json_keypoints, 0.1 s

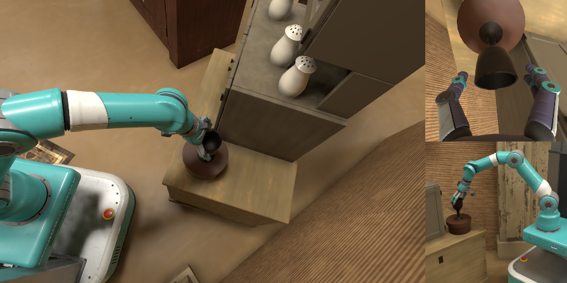R 303 -487 203, 17 -42 -89, 97 22 8, 89, tips 0 -53 123, 10 51 123, -10 51 123. Camera 35 -471 823, 40 -5 -92, 16 -98 12
{"arm": {"points": [282.4, -436.9, 310.0, 249.6, -499.1, 198.4, 356.0, -475.0, 207.4], "thumb": [0.0, -52.6, 123.0], "index": [9.7, 51.3, 123.4], "middle": [-9.7, 51.2, 123.0]}}

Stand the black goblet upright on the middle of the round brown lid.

{"arm": {"points": [276.2, -424.2, 348.0, 242.2, -486.4, 236.2, 350.8, -461.9, 245.4], "thumb": [0.0, -53.7, 122.8], "index": [9.7, 51.6, 123.2], "middle": [-9.7, 52.5, 122.9]}}
